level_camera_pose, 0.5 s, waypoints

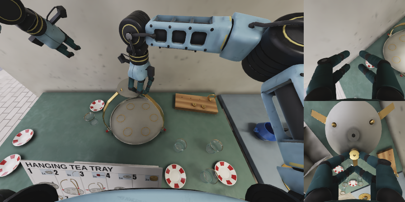R -38 335 319, 1 100 0, 53 -1 85, 17, tips 18 -16 130, 19 17 130, -19 5 127, -19 -5 127. L -326 226 450, 0 77 64, 71 45 -54, 21, tips 19 18 131, 19 -18 131, -19 -18 131, -19 18 131. Base. Head 0 52. Camera 635, 0 79 61, 100 0 0
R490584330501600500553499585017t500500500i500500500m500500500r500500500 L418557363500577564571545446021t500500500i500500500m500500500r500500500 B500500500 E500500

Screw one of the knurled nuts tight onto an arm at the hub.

R486584328500600500600500501002t500514495i500476490m500490495r500510495 Li500499500m500499500
